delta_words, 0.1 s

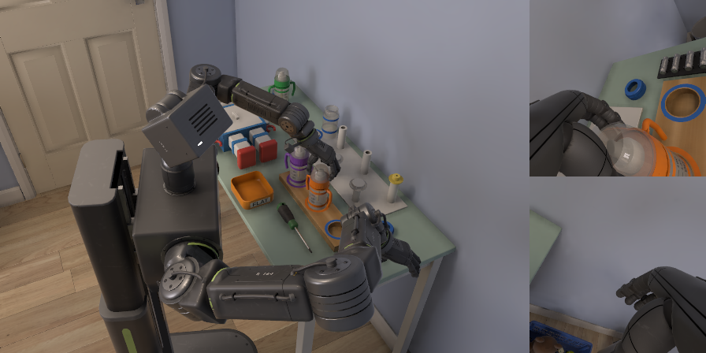R 300 944 727, 0 100 0, 100 0 9, 80, tips 13 -7 104, 18 86 105, 3 86 105, -11 86 102, -24 85 87. L 175 998 1112, 0 100 0, -96 0 29, 51, tips 11 -2 104, 20 -65 105, 6 -66 105, -9 -36 47, -19 -35 42. Base. Camera 1147, 0 67 74, 100 0 0

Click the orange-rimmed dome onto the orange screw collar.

R away 1 open 1t500499500i500501500r500499500l500500500 L left 1 up 7 away 1 tipaway 0 close 15t502483499i498507498m500507499r500500500l500500500 B500500500
